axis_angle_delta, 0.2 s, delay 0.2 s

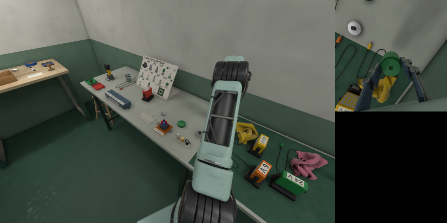R 478 -472 142, 0 -1 -100, 94 -33 1, 57. Base. Camera -2 103 690, 69 -28 -66, -38 -92 0

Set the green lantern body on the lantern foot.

position: 2.2 9.3 1.1; rotation: 0.00 0.02 1.00 23.9; gripper: 5.1
base: 0.0 0.0 0.0
